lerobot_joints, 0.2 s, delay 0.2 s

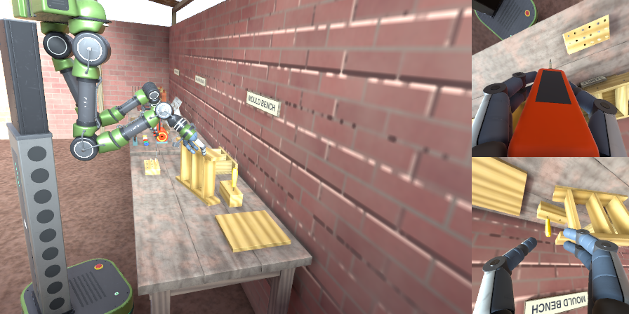R joints 27 -13 136 -17 -72 -113, 456 -399 331, 59 6 -80, -12 99 -2, 41, tips 0 -30 145, 12 29 147, -12 28 147. L joints -27 11 115 -38 -104 -130, 502 83 318, 0 1 -100, 77 64 0, 35, tips 0 27 144, 12 -26 146, -12 -26 146. Torso joints 749. Base. Camera -315 -1448 745, 66 69 -31, 74 -67 8
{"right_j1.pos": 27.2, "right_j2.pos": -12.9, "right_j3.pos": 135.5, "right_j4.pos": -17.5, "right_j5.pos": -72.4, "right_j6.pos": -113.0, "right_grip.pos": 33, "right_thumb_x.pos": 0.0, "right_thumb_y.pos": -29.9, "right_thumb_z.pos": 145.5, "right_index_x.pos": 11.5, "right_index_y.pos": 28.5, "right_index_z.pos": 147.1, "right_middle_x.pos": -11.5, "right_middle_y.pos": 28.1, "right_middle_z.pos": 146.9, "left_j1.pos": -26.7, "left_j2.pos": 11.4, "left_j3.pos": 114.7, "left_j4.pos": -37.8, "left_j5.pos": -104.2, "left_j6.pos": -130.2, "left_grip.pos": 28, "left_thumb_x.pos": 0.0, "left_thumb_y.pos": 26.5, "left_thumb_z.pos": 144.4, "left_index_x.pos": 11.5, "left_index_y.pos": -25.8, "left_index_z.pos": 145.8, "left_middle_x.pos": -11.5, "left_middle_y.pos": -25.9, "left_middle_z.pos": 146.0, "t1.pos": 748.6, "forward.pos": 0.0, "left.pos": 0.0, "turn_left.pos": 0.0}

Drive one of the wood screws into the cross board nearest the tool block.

{"right_j1.pos": 11.7, "right_j2.pos": -15.7, "right_j3.pos": 127.8, "right_j4.pos": -36.5, "right_j5.pos": -70.7, "right_j6.pos": -82.4, "right_grip.pos": 33, "right_thumb_x.pos": 0.0, "right_thumb_y.pos": -30.0, "right_thumb_z.pos": 145.4, "right_index_x.pos": 11.5, "right_index_y.pos": 28.8, "right_index_z.pos": 147.0, "right_middle_x.pos": -11.5, "right_middle_y.pos": 28.9, "right_middle_z.pos": 146.8, "left_j1.pos": -36.8, "left_j2.pos": 21.8, "left_j3.pos": 110.4, "left_j4.pos": -39.7, "left_j5.pos": -110.3, "left_j6.pos": -132.9, "left_grip.pos": 16, "left_thumb_x.pos": 0.0, "left_thumb_y.pos": -4.7, "left_thumb_z.pos": 131.3, "left_index_x.pos": 11.5, "left_index_y.pos": 0.9, "left_index_z.pos": 135.1, "left_middle_x.pos": -11.5, "left_middle_y.pos": 1.8, "left_middle_z.pos": 135.2, "t1.pos": 748.7, "forward.pos": 0.0, "left.pos": 0.0, "turn_left.pos": 0.0}
